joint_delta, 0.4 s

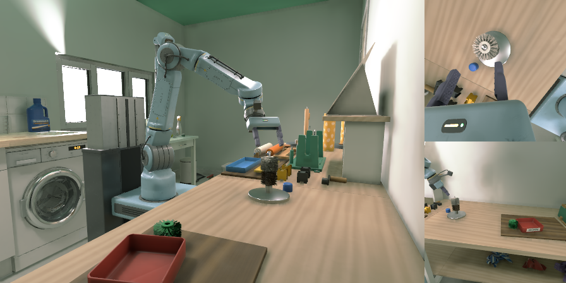R joints 25 10 34 114 -63 59 -106, 513 -53 989, 32 -44 -84, -81 -59 0, 68. Torso joints 387. Camera 748 -856 1091, -45 89 -12, 89 45 0

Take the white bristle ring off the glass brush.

R494491488521466498549500
